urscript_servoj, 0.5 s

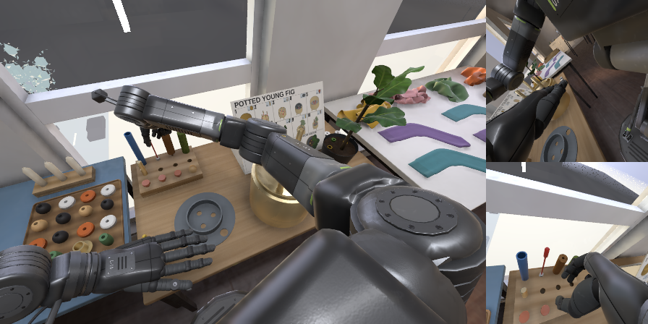R joints 67 17 -59 73 27 -92 97, 639 -126 225, 15 24 -96, 65 -76 -9, 32, tips 15 24 125, 24 70 125, 6 71 126, -10 40 66, -22 39 59. L joints 74 46 -92 132 96 -41 -33, 228 10 221, -7 -23 -97, 29 93 -24, 29, tips 56 -104 74, 26 -142 99, 4 -153 102, -17 -144 97, -40 -123 85. Torso joints 319. Base. Head -38 48. Camera 66 -48 688, 51 -41 -76, -62 -79 2
servoj([1.1704, 0.3032, -1.0355, 1.2761, 0.4777, -1.5970, 1.6919]) # right
rq_move(170) # right
set_thumb([0.015, 0.024, 0.125]) # right
set_index([0.024, 0.070, 0.125]) # right
set_middle([0.006, 0.071, 0.126]) # right
set_ring([-0.010, 0.040, 0.066]) # right
set_little([-0.022, 0.039, 0.059]) # right
servoj([1.2916, 0.8078, -1.6087, 2.3005, 1.6820, -0.7155, -0.5795]) # left
rq_move(179) # left
set_thumb([0.056, -0.104, 0.074]) # left
set_index([0.026, -0.142, 0.099]) # left
set_middle([0.004, -0.153, 0.102]) # left
set_ring([-0.017, -0.144, 0.097]) # left
set_little([-0.040, -0.123, 0.085]) # left
set_torso([0.319])
set_base([0.000, 0.000, 0.0000])
set_head([-0.6629, 0.8372])

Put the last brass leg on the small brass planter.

servoj([1.1676, -0.0110, -1.1146, 0.6991, 0.3243, -1.1911, 1.6752]) # right
set_index([0.023, 0.070, 0.125]) # right
set_little([-0.022, 0.039, 0.058]) # right
servoj([1.2896, 0.8077, -1.6101, 2.3006, 1.6796, -0.7136, -0.5792]) # left
rq_move(180) # left
set_thumb([0.055, -0.104, 0.074]) # left
set_index([0.026, -0.144, 0.096]) # left
set_middle([0.005, -0.153, 0.103]) # left
set_ring([-0.017, -0.145, 0.097]) # left
set_base([0.000, 0.000, -0.0003])
